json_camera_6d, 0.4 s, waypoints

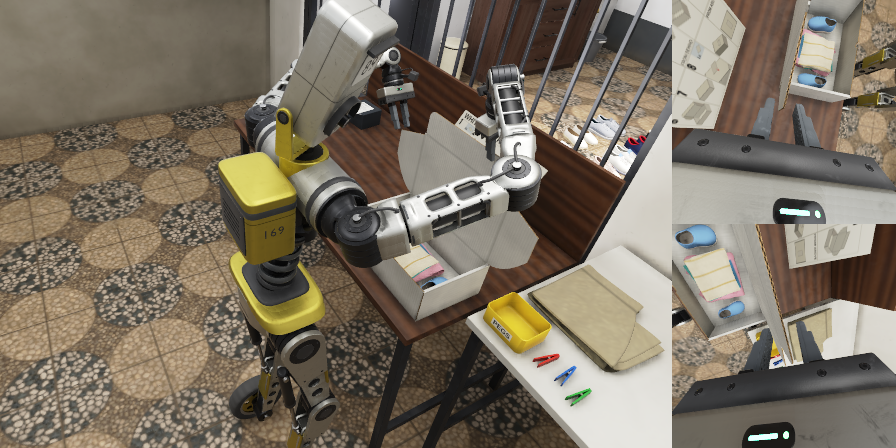R 406 -182 1199, 20 64 75, 85 -50 20, 34. L 210 -319 1526, 22 96 16, -87 27 -42, 27. Base. Camera 1824, 8 -76 -64
{"right": {"position": [0.406, -0.182, 1.199], "rotation": [-0.495, -0.591, 0.637, 0.846, -0.495, 0.199], "gripper": 0.034}, "left": {"position": [0.210, -0.319, 1.526], "rotation": [0.450, 0.050, -0.892, -0.866, 0.270, -0.421], "gripper": 0.027}, "base": [0.000, 0.000, 0.000]}

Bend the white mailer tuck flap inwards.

{"right": {"position": [0.404, -0.151, 1.226], "rotation": [-0.494, -0.593, 0.636, 0.865, -0.412, 0.288], "gripper": 0.013}, "left": {"position": [0.220, -0.280, 1.533], "rotation": [0.445, 0.051, -0.894, -0.867, 0.275, -0.416], "gripper": 0.009}, "base": [0.000, 0.000, 0.000]}
